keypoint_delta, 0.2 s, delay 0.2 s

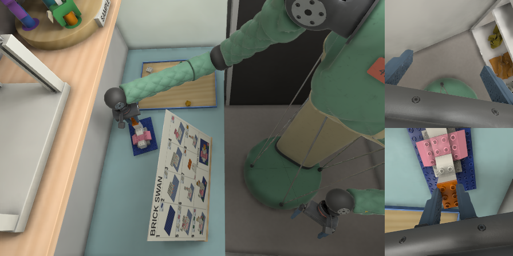R -384 926 463, 0 100 0, -96 0 -28, 24. L 372 1060 -1, -32 86 -39, -78 0 63, 110. Base. Camera 1049, -10 91 41, 99 11 0

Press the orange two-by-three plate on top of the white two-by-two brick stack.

R500503500514500503485500495 L500500500 B500500500
